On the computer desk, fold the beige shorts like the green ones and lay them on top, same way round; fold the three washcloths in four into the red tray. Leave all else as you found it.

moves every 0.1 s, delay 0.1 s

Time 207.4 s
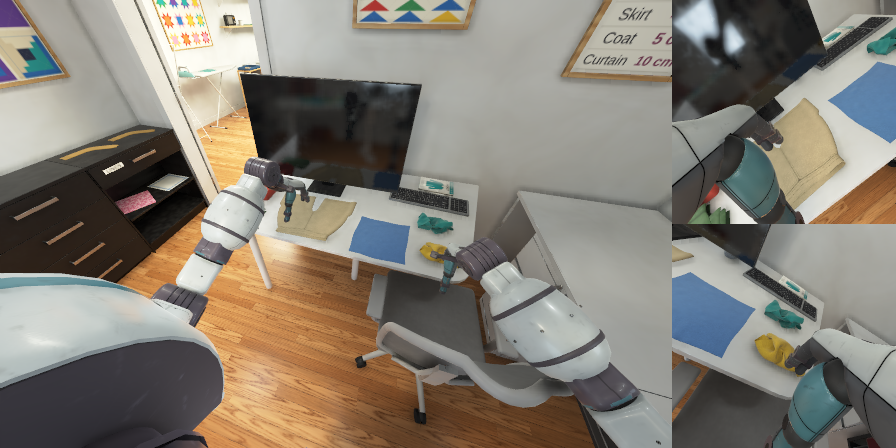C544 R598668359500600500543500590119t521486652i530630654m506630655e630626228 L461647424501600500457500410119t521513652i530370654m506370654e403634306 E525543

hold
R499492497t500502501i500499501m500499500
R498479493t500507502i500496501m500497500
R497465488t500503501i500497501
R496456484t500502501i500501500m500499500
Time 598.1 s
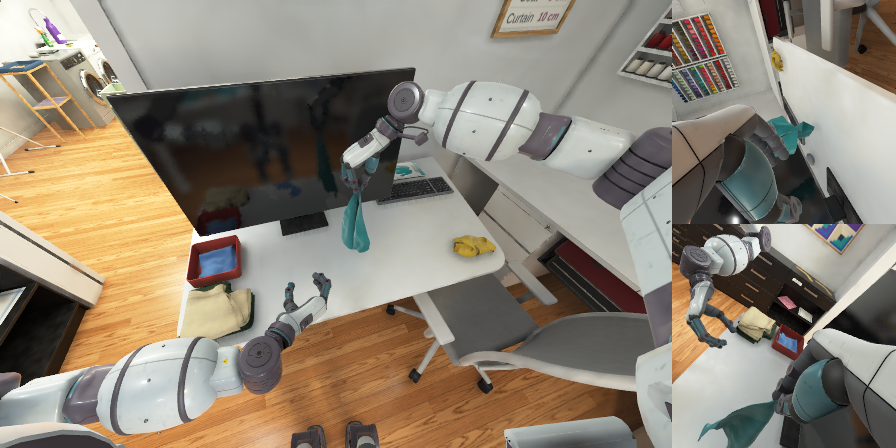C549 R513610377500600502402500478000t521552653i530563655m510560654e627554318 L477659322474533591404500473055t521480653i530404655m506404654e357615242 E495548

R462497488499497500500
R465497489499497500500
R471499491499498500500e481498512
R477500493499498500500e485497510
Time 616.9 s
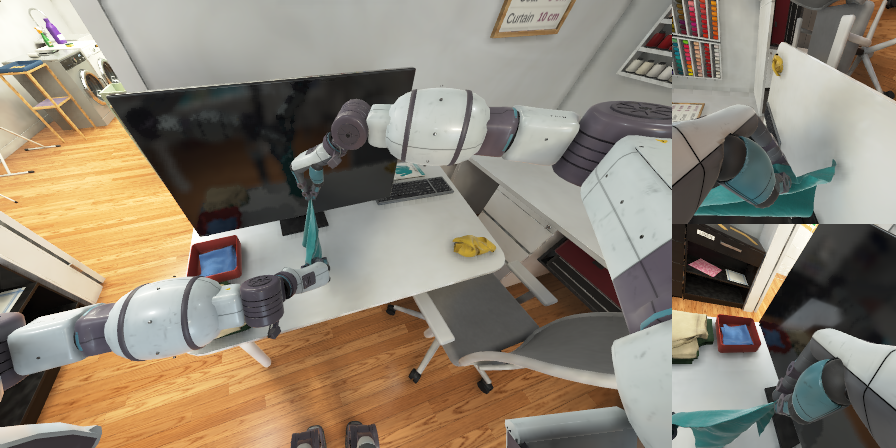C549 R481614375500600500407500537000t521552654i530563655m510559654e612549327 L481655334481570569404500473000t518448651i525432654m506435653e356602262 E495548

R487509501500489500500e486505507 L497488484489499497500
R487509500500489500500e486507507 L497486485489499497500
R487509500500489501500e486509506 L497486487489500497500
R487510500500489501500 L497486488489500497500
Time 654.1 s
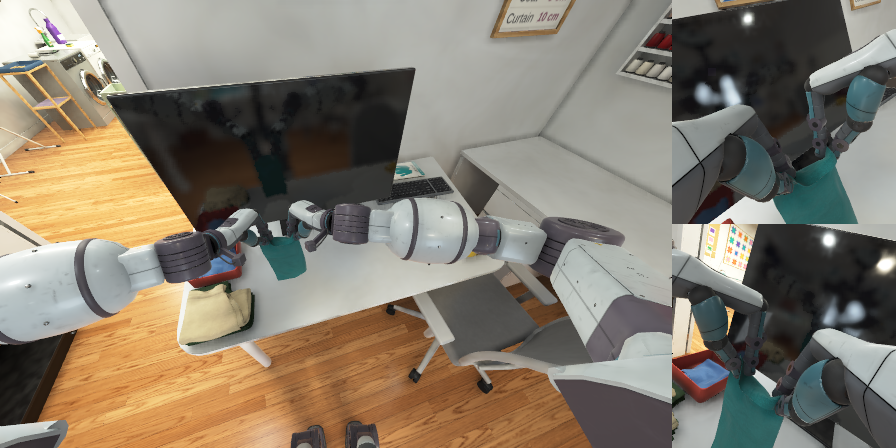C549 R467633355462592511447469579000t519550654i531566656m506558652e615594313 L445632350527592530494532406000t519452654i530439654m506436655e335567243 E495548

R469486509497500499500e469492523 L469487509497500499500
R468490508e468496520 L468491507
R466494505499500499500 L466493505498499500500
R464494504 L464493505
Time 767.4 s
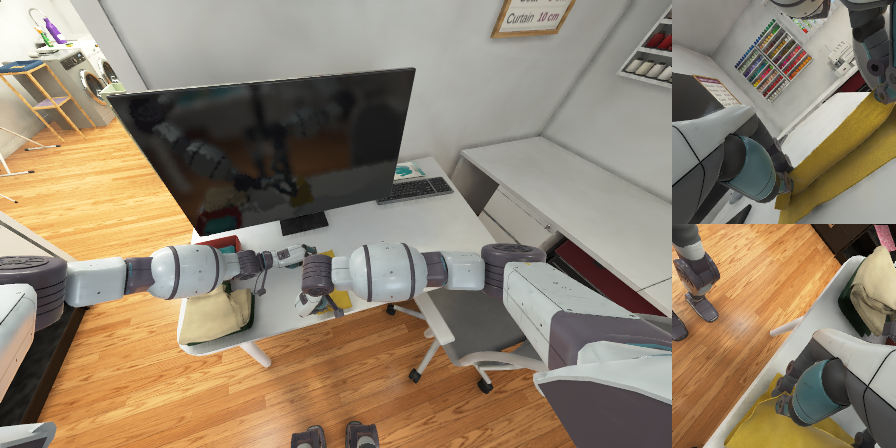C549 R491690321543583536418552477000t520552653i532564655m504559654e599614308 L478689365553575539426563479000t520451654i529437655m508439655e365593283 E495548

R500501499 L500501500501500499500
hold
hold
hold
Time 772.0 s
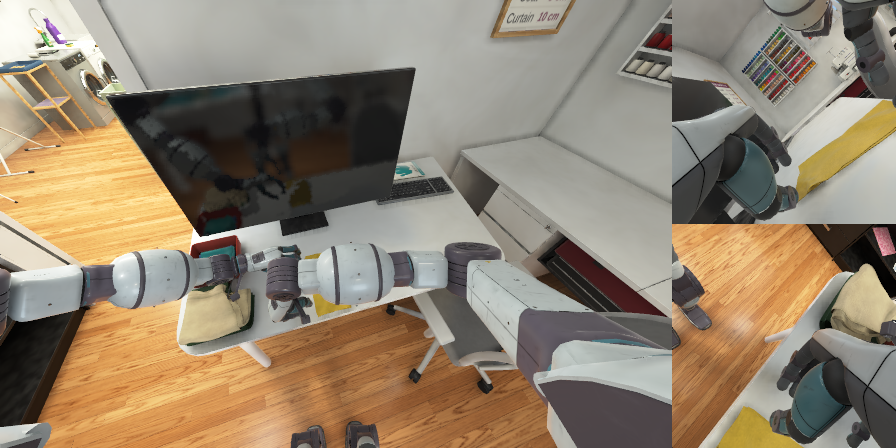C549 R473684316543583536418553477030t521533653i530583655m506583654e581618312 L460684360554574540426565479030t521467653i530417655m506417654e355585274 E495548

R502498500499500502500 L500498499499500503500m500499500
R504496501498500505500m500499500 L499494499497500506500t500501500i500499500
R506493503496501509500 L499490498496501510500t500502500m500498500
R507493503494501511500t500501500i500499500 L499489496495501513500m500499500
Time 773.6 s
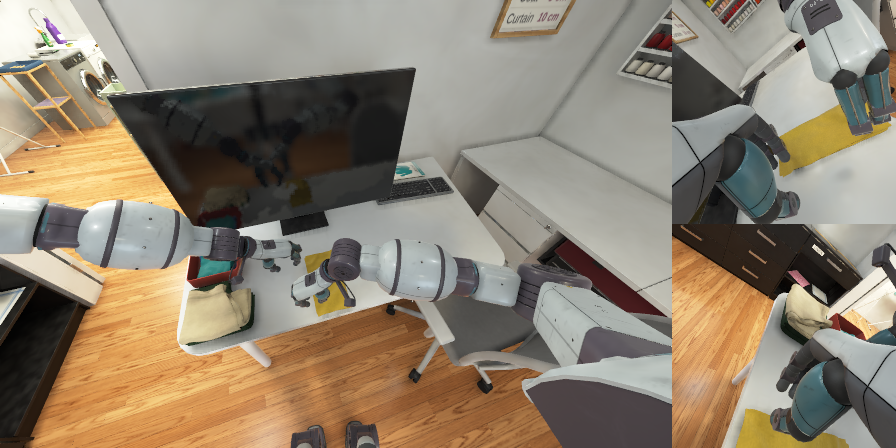C549 R484681320507599509400508498025t521535653i530580655m506581654e616618295 L457674348505599513414511451045t521474653i530409655m506409654e355550287 E495548

R511506505497516501500 L502497487494486502500t500505500i500496500m500496500e489516485
R510507504497517501500 L501498485494486502500t501501500i500499500m500499500e491515486
R509506504497517502500 L501498485494485502500t501504500i500496500m500496500
R509505505497516502500t500501500i500499500 L502497486494485502500t500501500i500499500m500499500
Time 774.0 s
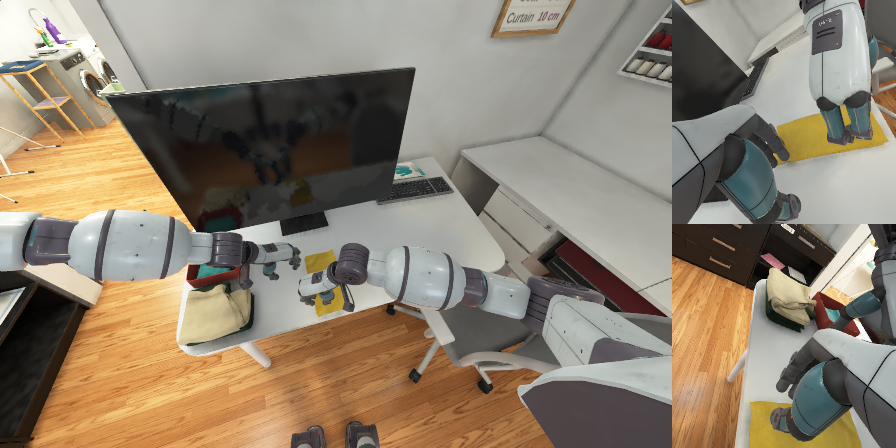C549 R488683322506600502402506521023t521536653i530580655m506580654e619621288 L457673342500600504425503434051t521477653i530406655m506406655e351556281 E495548

R510507504498516501500 L503501485495486501500t500504500i500496500m500496500
R510506504499517501500 L503501485497487500500t500501500i500499500m500499500
R509505504500517501500 L502500485499487500500t500504500i500496500m500496500
R508506502500516500500m500499500 L502500485501487499500t500501500i500499500m500499500
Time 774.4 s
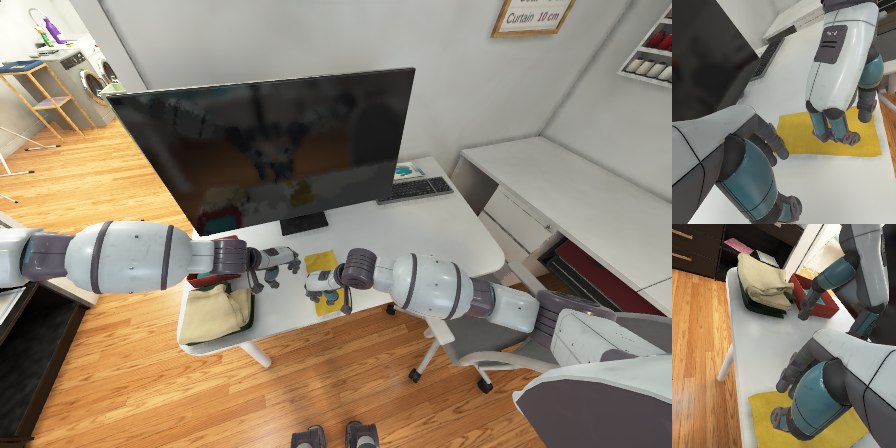C549 R492686323504600498410505543022t522537653i530579655m506580654e622624280 L458673336499600499440498420056t521480653i530403655m505403655e349562276 E495548

R508506502501516500500 L503501484502487499500t500505500i500496500m500496500
R508506503501517500500 L503502484502487499500t500501500i500499500m501500500
R509507503501517500500 L503502484502487499500t500504500i500496500m500496500e498517490
R508507503501517500500m500501500 L503502484503488499500t500501500i500499500m500499500
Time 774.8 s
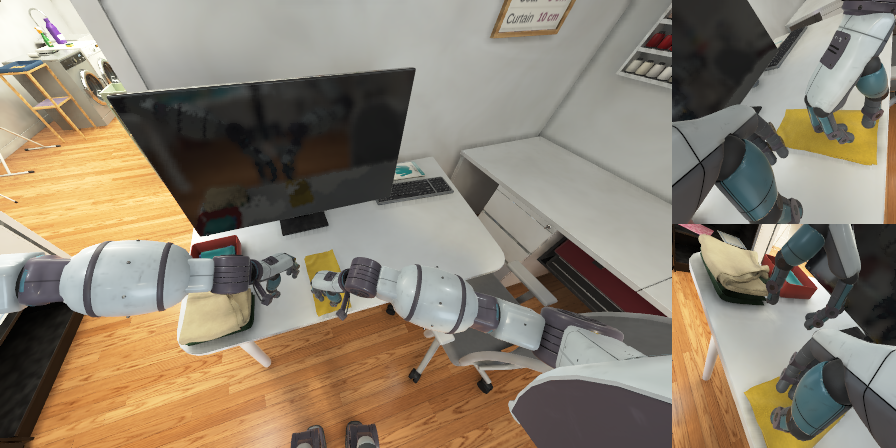C549 R495688325503600497423505563021t522537653i530579655m506579654e622629273 L459673330500600501456501410062t521483653i530401655m506401655e348570271 E495548

R508507502501516500500m500499500 L503503484502489499500t500505500i500496500m500496500
R507506502501514500500 L503503486502489499500t500501500i500499500m500499500
R506505501501512500500m500499500 L503502488502491500500t500504500i500496500m500496500
R504504501501509500500 L503502491501493500500t500504500i500496500m500496500
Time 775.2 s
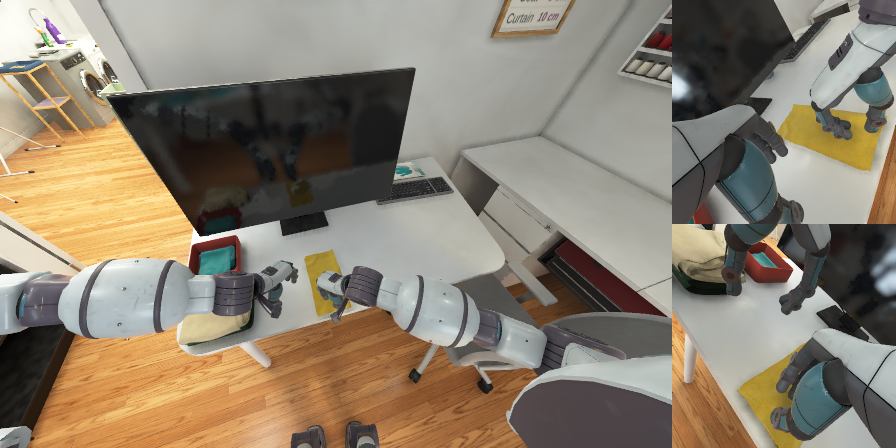C549 R498691325502600497437504578021t521537653i530579655m506578654e622633266 L460674324501600504470504405068t521486653i530398655m506397655e348577268 E495548

R502502500500505500500e499503497 L502501495
Re500500501 L501501498500498500500
L500501500
hold
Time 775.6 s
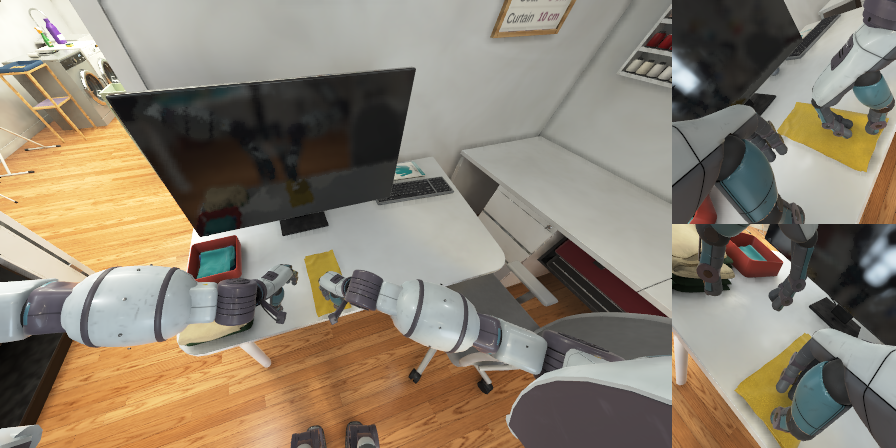C549 R499691325502600497441504580021t521537653i530579655m506578654e621634265 L461674322502600504474504404075t521490653i530394655m506394655e348578267 E495548

R500501500
R500506500
R500510500
R500510500
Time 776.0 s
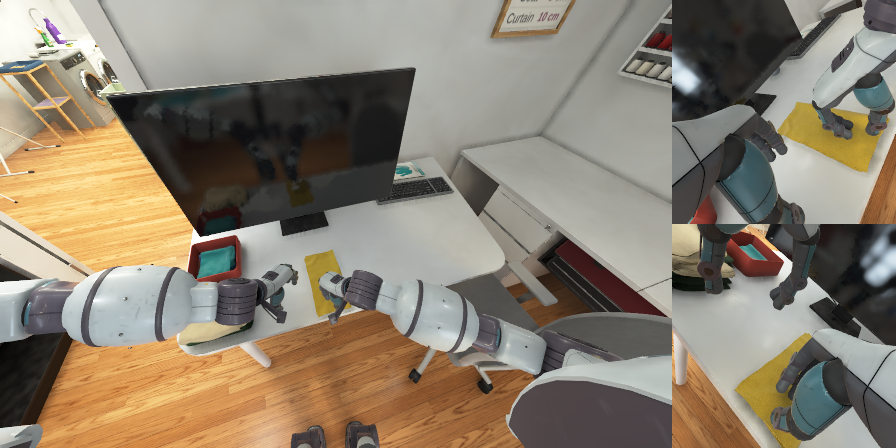C549 R499693325502600497440504580021t521537653i530579655m506578654e621635264 L461674322501600504474504404075t521490653i530394655m506394655e348578267 E495548

R500508500
R500507500
R500506499
hold
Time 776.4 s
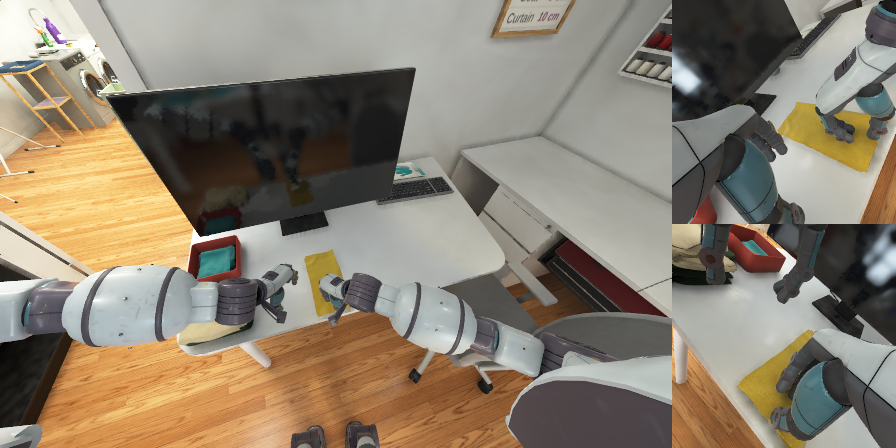C549 R499696325502600497440504580021t521537653i530579655m506578654e621635263 L461674322501600504474504404075t521490653i530394655m506394655e348578267 E495548

hold
hold
R500501500
R500502500
R500503499
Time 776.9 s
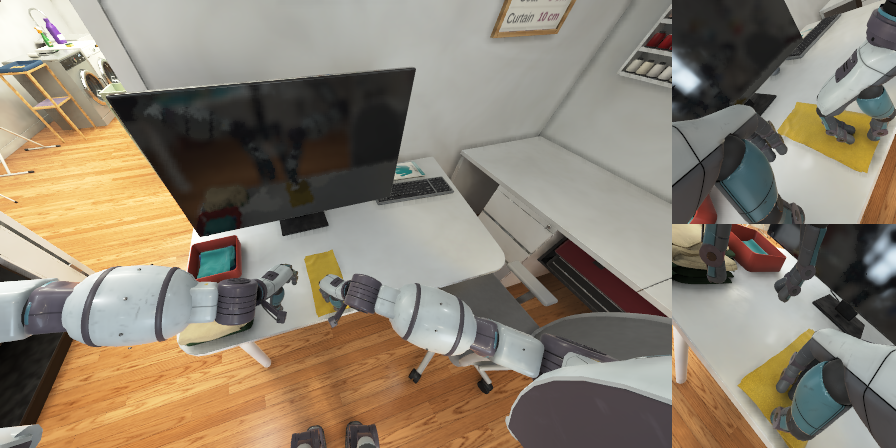C549 R498696325502600497440504580021t521537653i530579655m506578654e621635263 L461674322501600504474504404075t521490653i530394655m506394655e348578267 E495548

R501503498
R501503495
R502503493
R503502491500500499500i500499500
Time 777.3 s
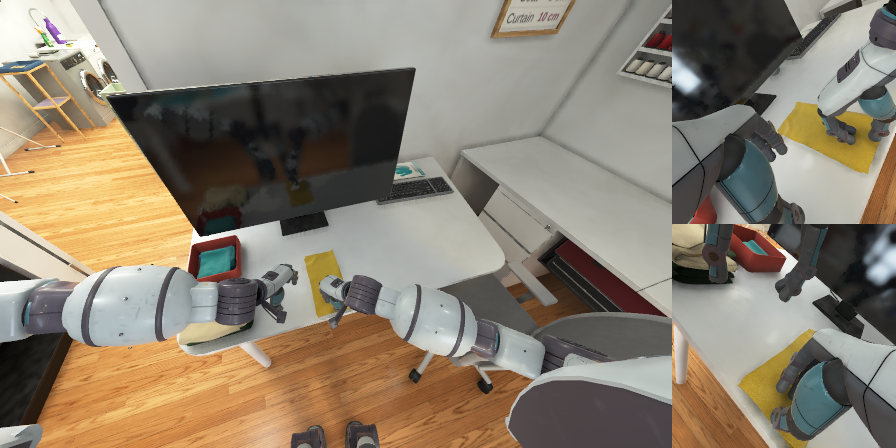C549 R499696324501600497441503580021t521537653i530579654m506578654e621635262 L461674322501600504474504404075t521490653i530394655m506394655e348578267 E495548

R504502490
R504503488
R504503487
R504502487t500501500
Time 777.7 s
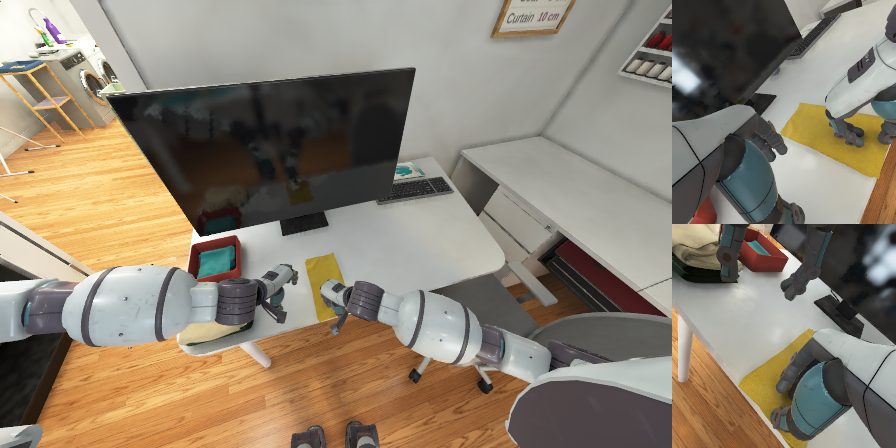C549 R500696319502600498441503580021t521537653i530578654m506578654e623635259 L461674322501600504474504404075t521490653i530394655m506394655e348578267 E495548

R504502488i501499500e506497495
R504503488e505497496
R504502489
R503502489
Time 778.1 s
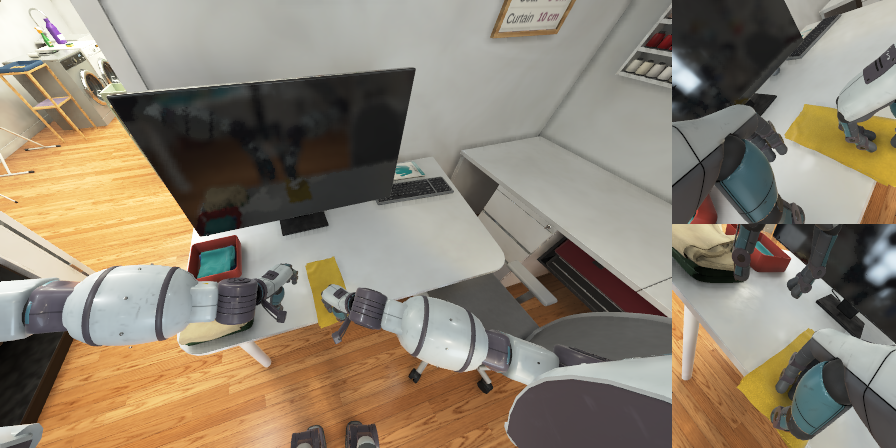C549 R501696315502600498441503580020t522538653i530578654m506578654e625635257 L461675323501600504474504404075t521490653i530394655m506394655e348578267 E495548

R503502490
R503502491
R503502493i500501500
R502502496
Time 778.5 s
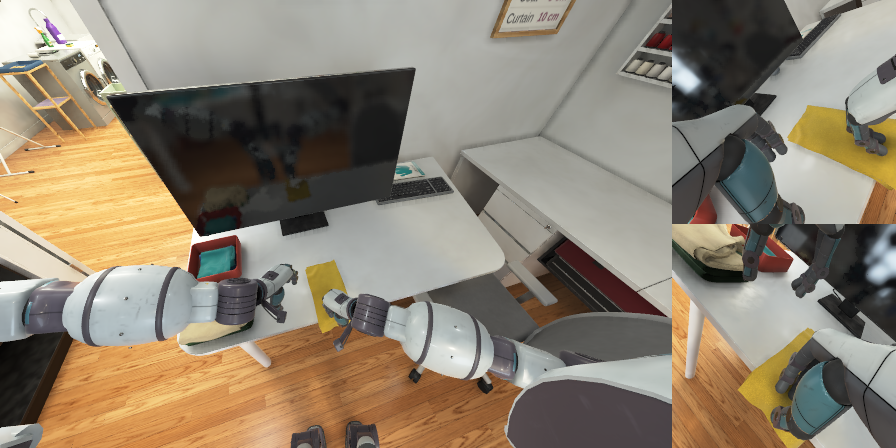C549 R502696312502600498441503580020t522538653i530578654m506578654e626634255 L461674323501600504474504404075t521490653i530394655m506394655e348578267 E495548

hold
Ri499500501
hold
hold
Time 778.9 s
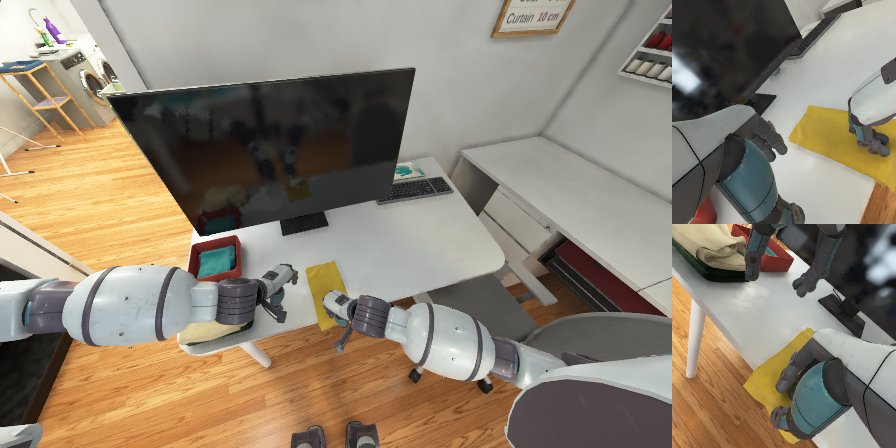C549 R502696311502600498440503580020t522538653i530578655m506578654e626634255 L461674323501600504474504404075t521490653i530394655m506394655e348578267 E495548

hold
L500500500
Ri500501500
hold
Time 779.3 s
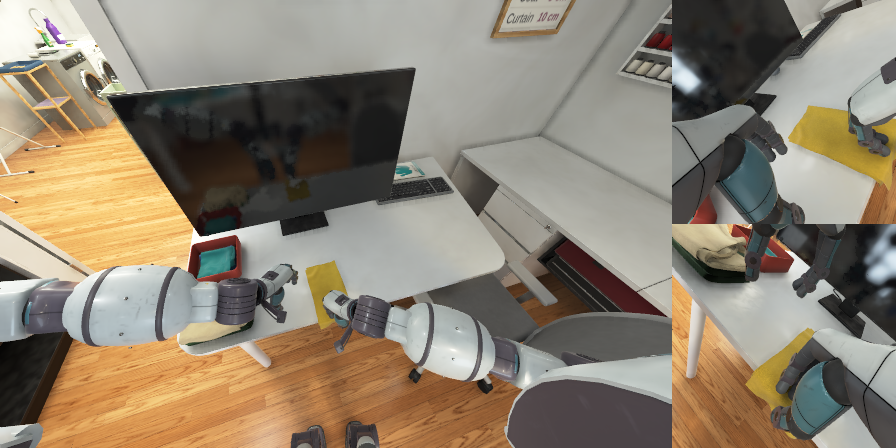C549 R502696311502600498440503580020t522538653i529578655m506578654e626634255 L461674323501600504474504404075t521490653i530394655m506394655e348578267 E495548

hold
Ri500501500
hold
hold
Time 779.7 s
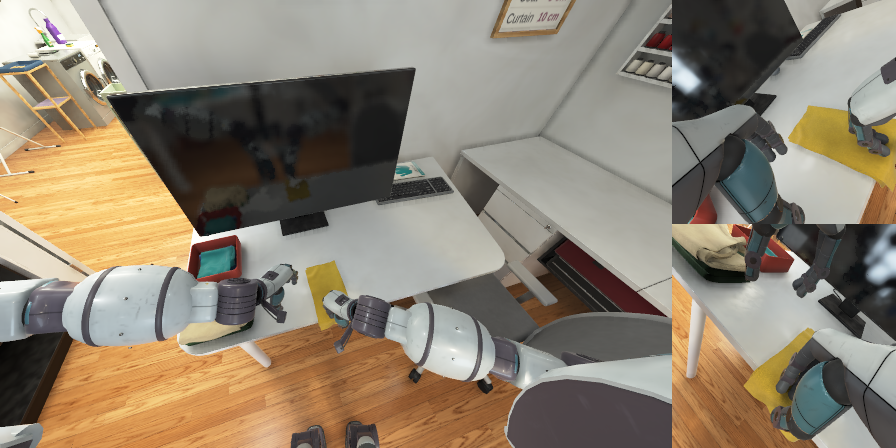C549 R502696311502600498440503580020t522538653i530578655m506578654e626634255 L461674323501600504474504404075t521490653i530394655m506394655e348578267 E495548

hold
hold
hold
R502497500501500501500t500498500i501503500m500502500 L502503494501500500500
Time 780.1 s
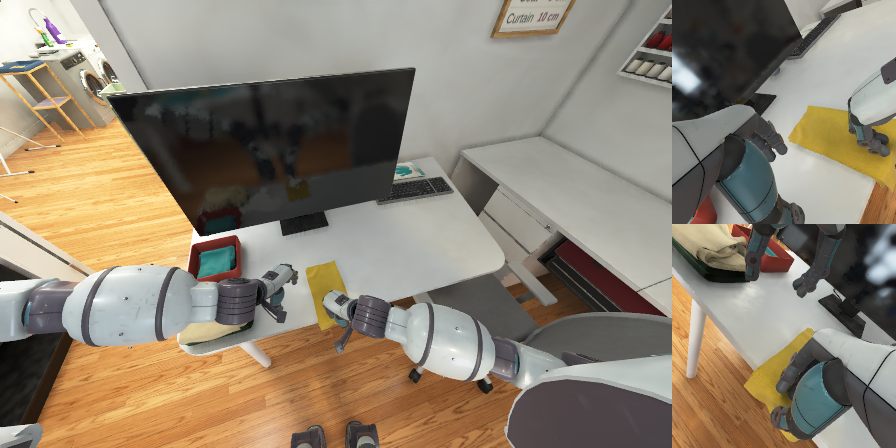C549 R502696311502600498440503580020t522538653i530578655m506578654e627634255 L461674323501600504474504404075t521490653i530394655m506394655e348578267 E495548

R503492499502500502500 L504506488503499499500
R505489498504500503500t500495500i500505500m500505500 L506508483505498499500e501514493
R506489498506499504500t500498500i500501500m500502500 L506508482507497499500t501501500i500499500m500499500e502517493
R508490496508498505500t500496500i500503500m500504500 L507508483508496498500e503520491
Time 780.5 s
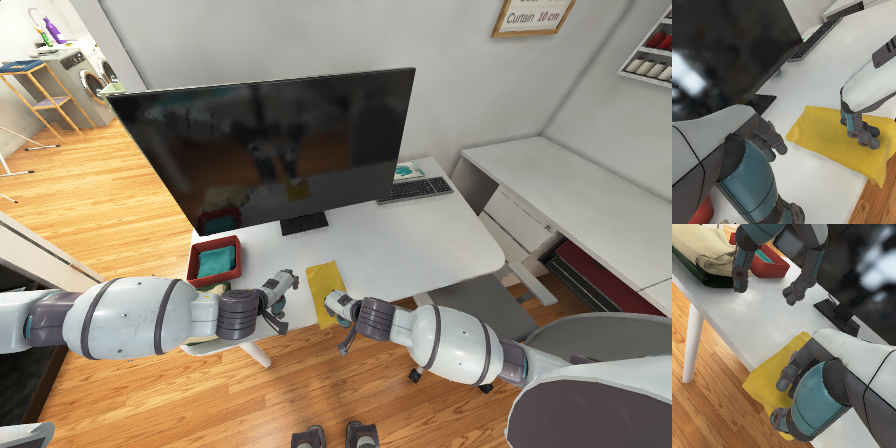C549 R504693311499600501440498580027t521535653i530582655m506581654e629633253 L463677318502600509475509403075t521490653i530394655m506394655e348582265 E495548

R510493496508498506500t500499500i500501500m500501500 L507508483508496498500
R510495497508499507500t500495500i500504500m500504500 L508507485508496498500t500501500
R510498496508499507500t500499500i500501500m500501500 L509508484509497498500m500499500
R510501496509498507500t500496500i500504500m500504500 L510509485509498498500
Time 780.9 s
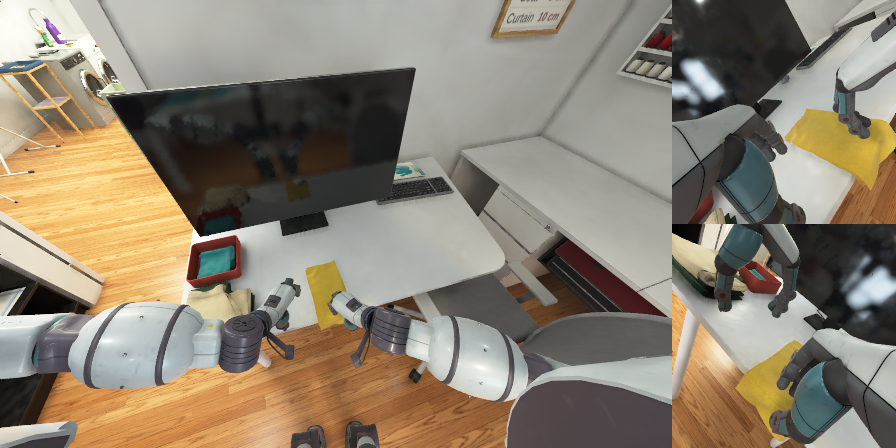C549 R507690310489598514439482577034t521531653i530585655m506585654e638628244 L466680311505597522482522404077t522491653i530393655m506393655e350592260 E495548

R510501496509498507500t500499500i500501500m500501500 L512508485510500498500
R510502497508499507500t500495500i500504500m500504500 L513508486510500499500e510521496
R510502496508499507500t500499500i500501500m500501500 L514508486510500499500t500501500i500499500
R510503496509499507500t500496500i500504500m500504500 L515509488509500498500
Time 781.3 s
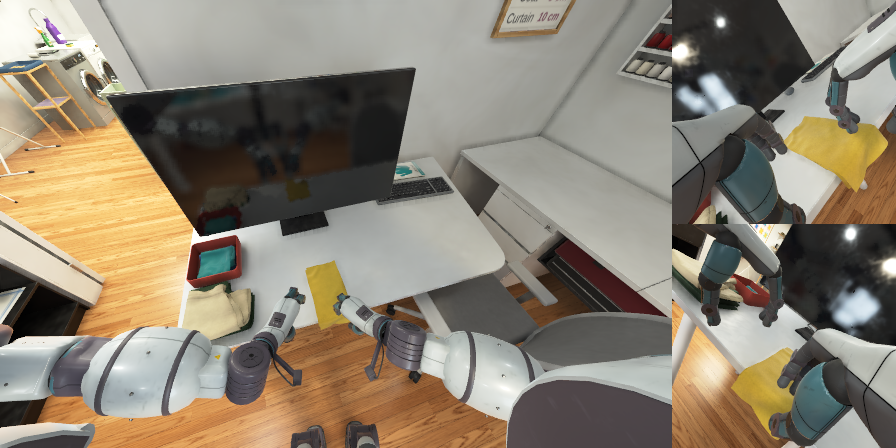C549 R511690309479595525440467573040t521528653i530588655m506588654e643625234 L471683306506593535483536408078t521491653i530393655m506392654e354601258 E495548

R509504496509499507500t500499500i500501500m500501500 L515511487509500498500
R508503497508499507500t500495500i500504500m500504500 L516510489510500498500
R508503498508499507500t500499500i500501500m500501500 L515510491510500498500m500499500
R507504498509499507500t500496500i500504500m500504500 L515511494510500498500e516522500
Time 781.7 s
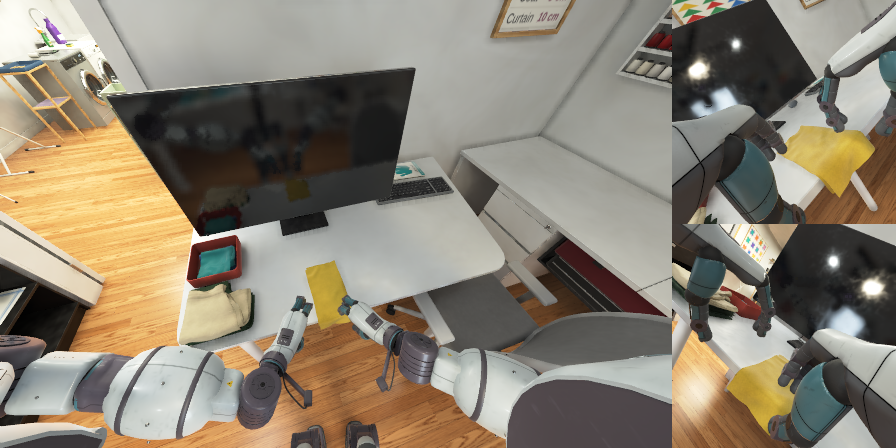C549 R514691308469589535442454567046t521525653i530591655m506591654e643625219 L478686302509588547484548414079t521492653i530392655m506392654e360611256 E495548

R506506498509499507500t500494500i500506500m500506500 L514513495510500499500
R505507498509499507500t500490500i500509500m500510500 L514515496510501498500
R506509500508499507500t500488500i500511500m500511500 L513516497510501498500
R505513499508500507500t500488500i500511500m500511500 L512518498511501498500
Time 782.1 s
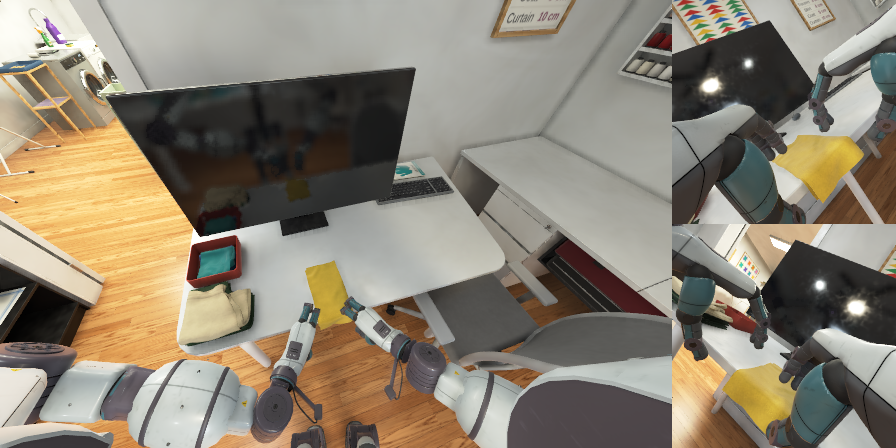C549 R516693308460580544446440560064t521516653i530600655m506600654e633631197 L483692301512580559485560421079t521492653i530392655m506392654e366620255 E495548

R505516500508500507500m500508500 L513520498511501498500e521521500
R505518498508500507500e428525443 L512521498510501498500e521520501
R504517500507500506500e435521461 L511520499509500498500
R503515499506500505500 L510518499507500498500
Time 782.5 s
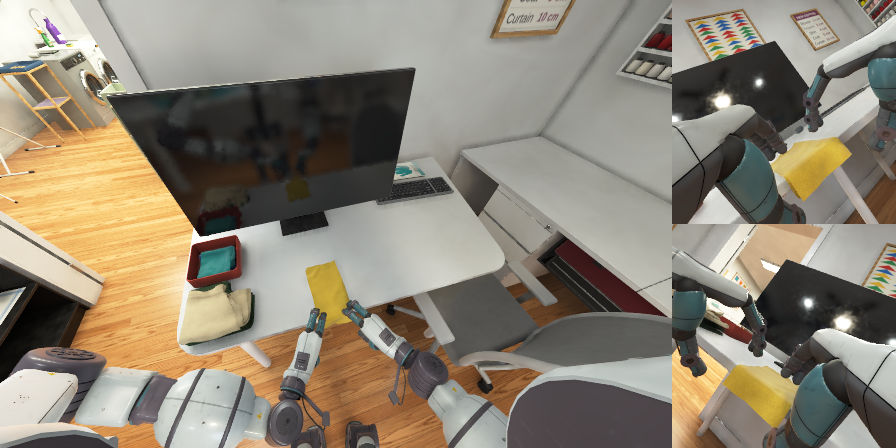C549 R518700307452571552452430552079t521508653i530607655m506608654e607641174 L488699301514570570486571431079t521492653i530392655m506392654e375628255 E495548

R501510501504500504500 L507514501505500499500
R501507500502500502500 L504508500503500500500
L502503500
hold
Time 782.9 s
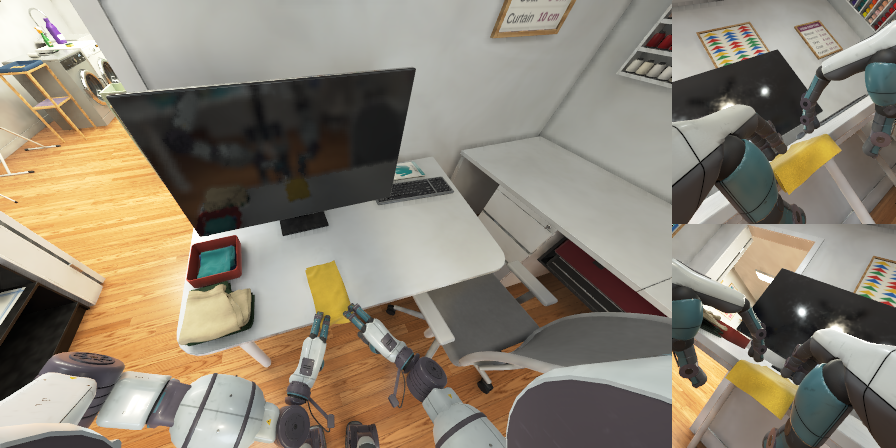C549 R518703307450567555455426549079t521508653i530607655m506608654e597644171 L490703301515566574487575435079t521492653i530392655m506392654e378632254 E495548

hold
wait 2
L499499500
hold
L500499499
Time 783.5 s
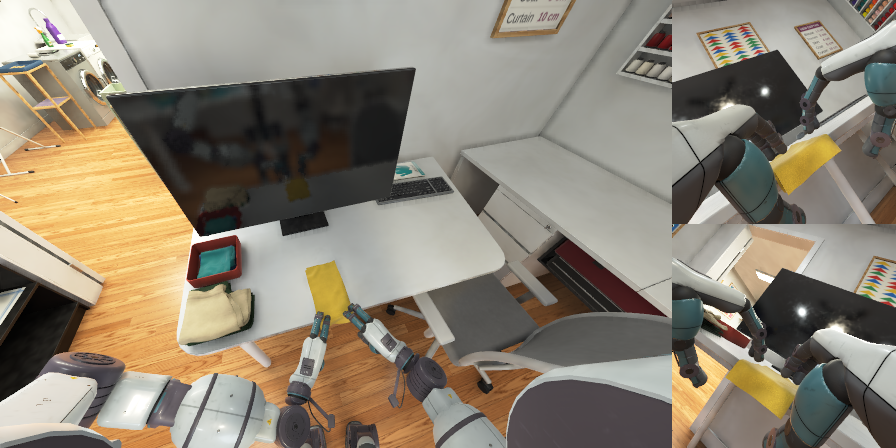C549 R518702307450567555454426549079t521508653i530607655m506608654e598644171 L490703301515566573487575435079t521492653i530392655m506392654e378631254 E495548

hold
hold
hold
L500500502t500504500i500496499m500497500
L500500504t500502500i500498499m500499500
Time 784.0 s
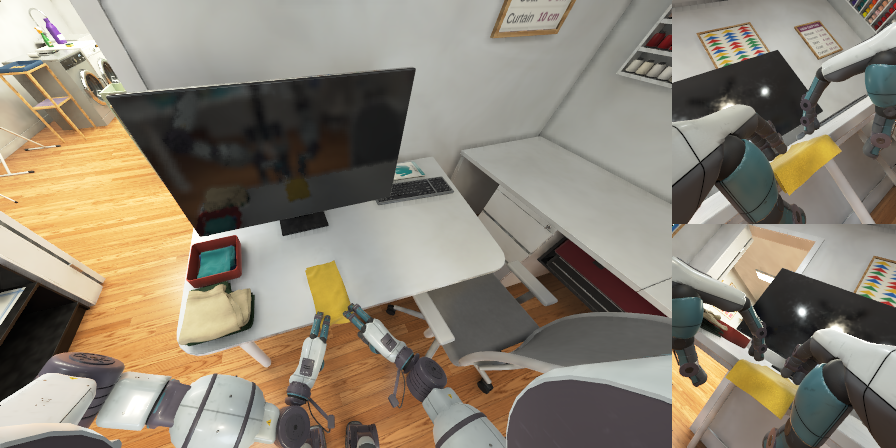C549 R518702307450567555454426549079t521508653i530607655m506608654e598644171 L490703301515566573487575435079t521492653i530392655m506392654e378631254 E495548

L500500505t500505500i500495500m500496500
L500501505t500504500i500496500m500496500
L502501508t500504500
L504500512
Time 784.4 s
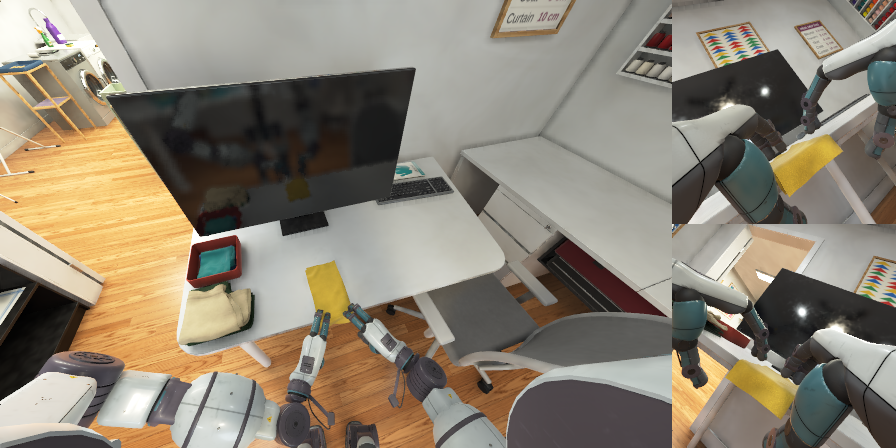C549 R518702308450567555454426549079t521508653i530607655m506608654e598644171 L490703303515566573487575435089t521497653i530387655m506387654e378631255 E495548

L505499519e504498512
L505499524e505497514
L505500527e505497514
L505500527e505497512
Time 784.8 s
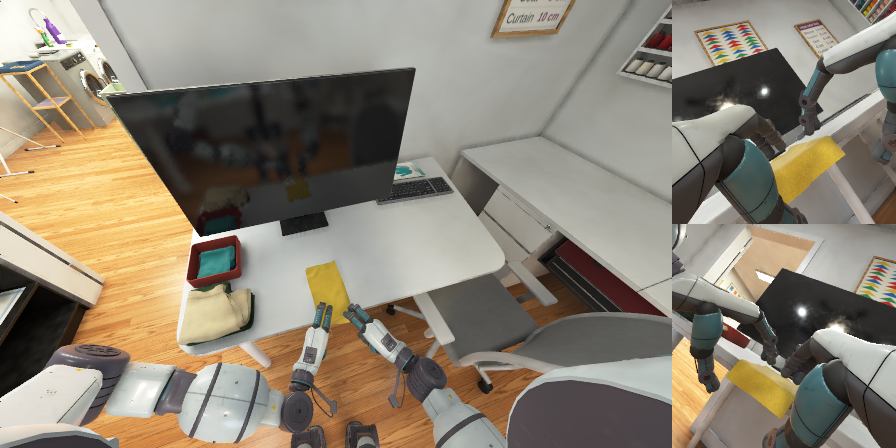C549 R518702307450567555454426549079t521508653i530607655m506608654e598643171 L492703311515566574487575435091t521498653i530386654m506386654e381630260 E495548

L505500522e505498510
L504499518t500498500i500503500m500502500e504498508
L502498510t500496500m500501500
L501497502t500489501i499508501m500504500
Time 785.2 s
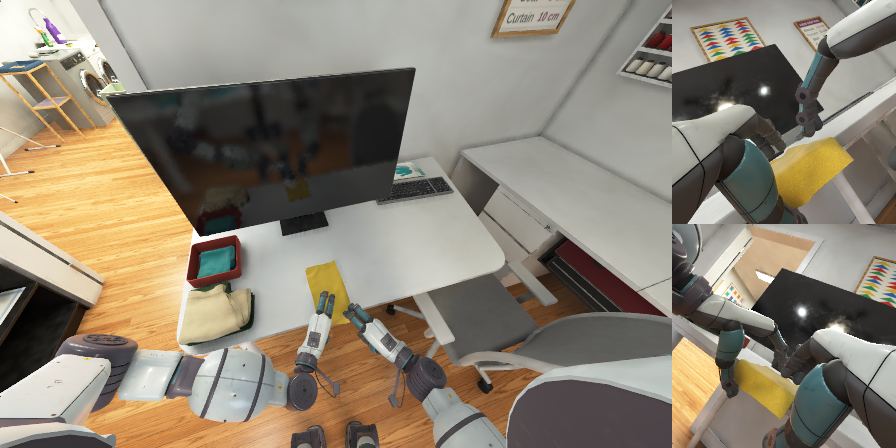C549 R518702308450567555454426549079t521508653i530607655m506608654e598644171 L494703320515566574487575435090t521497653i530387654m506387654e382630263 E495548

L500496497t500498500i500503500m500502500
L499496496t500497500i500504500m500505500
L499496497t500499500i500503500m500505500
Rt501499500i500502500m500501500 L500496497t500497500i500504500m500505500
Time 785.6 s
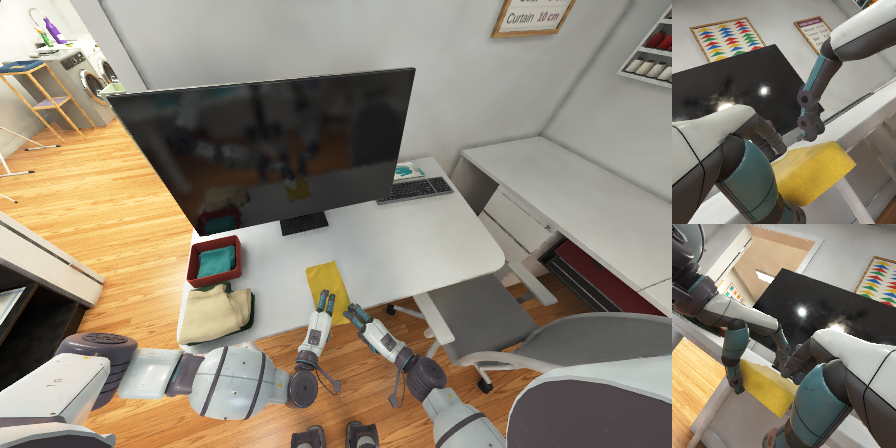C549 R518702308450567555454426549079t521508653i530607655m506608654e598644171 L494701319515566573487575435080t521492653i530393655m506391654e381629263 E495548

R500500501t501498500i500503500m500502500 L501497496t500497500i500504500m500505500
R499500501t500499500i499501500m500501500 L501498494t500497500i500505500m500505500
R499500501t500496500i499503500m500503500 L501499492t500497500i500505500m500505500
R499500501t500498500i500501500m500502500 L501499492t500495500i500505500m500505500
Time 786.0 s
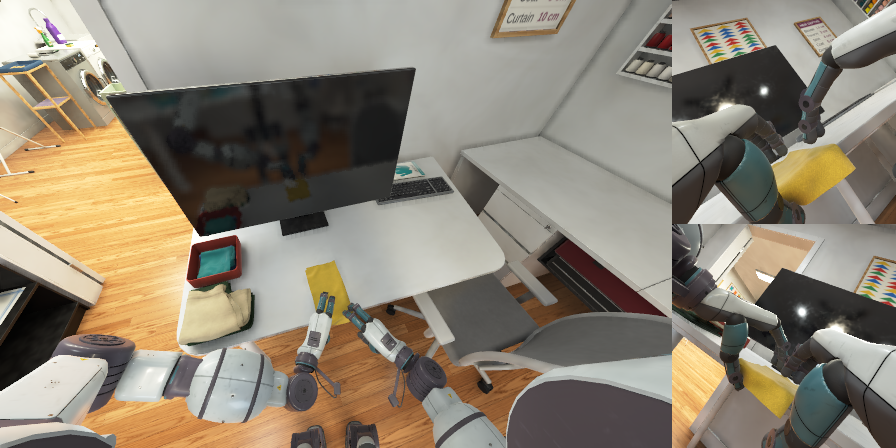C549 R518702308450567555454426549082t521507653i530610655m506610654e598644171 L494700317515566573487575435070t521489654i530398655m506397655e381630262 E495548

R499500501t500495500i500504500m500505500 L501499492i500505500m500505500
R499500501t500498500i500502500m500502500 L501499493t500495500i500505500m500505500
R499500501t500495500i500505500m500504500 L500498493i500505500m500505500
R499500502t500498500i500502500m500501500 L499498494t500495500i500505500m500505500e498498501
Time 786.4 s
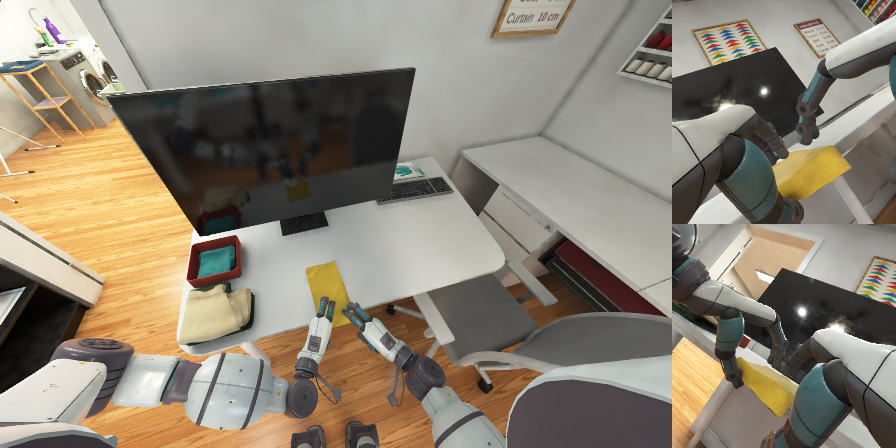C549 R517702308450567555454426549090t521503653i530613655m506613654e598644172 L495699314515566573487575435059t521483654i530404655m506403655e381630260 E495548

R498500502t500495500i500505500m500505500 L499497494i500505500m500505500
Rt500498500i500502500m500502500 L499497495t500495500i500505500m500505500
R499500501t500496500i500505500m500505500 L499498494t500496500i500505500m500505500
R498500502t500497500 L499498494t500494500i500505500m500505500
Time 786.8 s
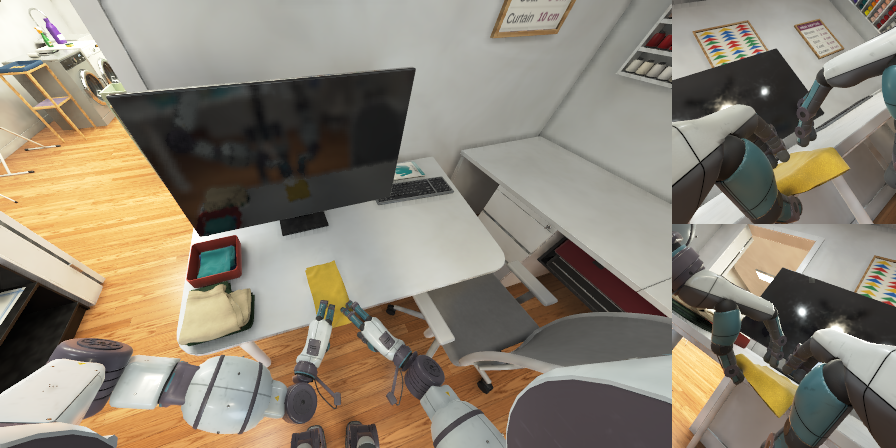C549 R517703309450567555454426549098t521498653i530617655m506617654e598644172 L494698312515566573487575435048t521479654i530410655m506409655e380630260 E495548

R495500506 L499497494i500505500m500505500
R491500512 L499497494t500494500i500505500m500505500
R487500517 L499497495t500495500i500505500m500505500
R485500520 L499498495t500494500i500505500m500505500
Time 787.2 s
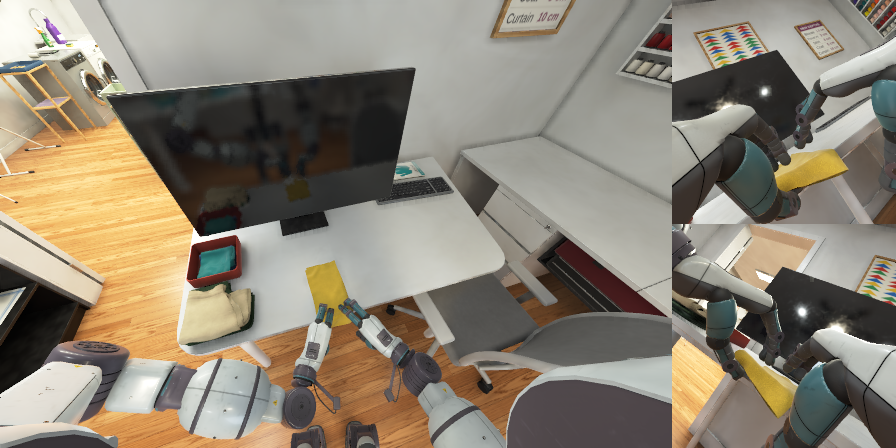C549 R514702312450567555454426549104t521496653i530621655m506620654e597647177 L494697309515566573487575435036t522473654i530417655m506415655e379630259 E495548

R484500521 L498497495t500494500i500505500m500505500
R484499520 L498498495t500493500i500505500m500505500
R486499518 L499499496i500504500m500505500
R489499515t500502500m500498500 L500501497t500494500i500505500m500505500
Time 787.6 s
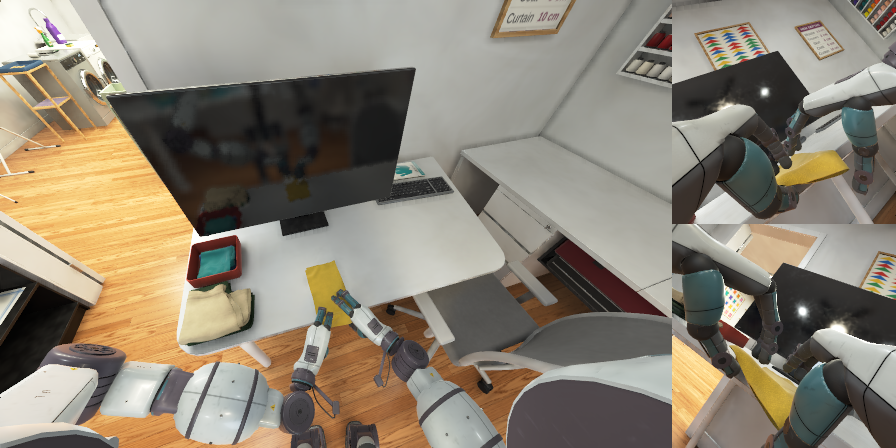C549 R508702320450567555455426549104t521496653i530621655m506620654e596650186 L493696307515566573487575435023t522465654i530423655m506421655e378630258 E495548

R495499508t500503500i500497500m500497500 L500502498t500494500i500505500m500505500
R499497501t500508501i500496501 L500503498t500494500m500504500
Rt500501500i500501500m500499500 Lt500496499i500503499m500501499
Ri500499499 Lt500490497i500508498m500504499
